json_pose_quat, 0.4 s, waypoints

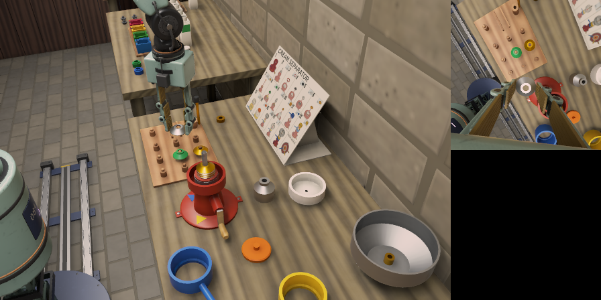R 613 84 240, 0 2 -100, 82 -58 -1, 56. Camera 487 -977 974, 20 76 -62, 96 -28 -4
{"arm": {"position": [0.613, 0.084, 0.240], "rotation": [0.009, -0.888, -0.461, -0.003], "gripper": 0.056}}

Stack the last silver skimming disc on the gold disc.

{"arm": {"position": [0.660, -0.053, 0.263], "rotation": [0.000, -0.888, -0.460, 0.001], "gripper": 0.052}}
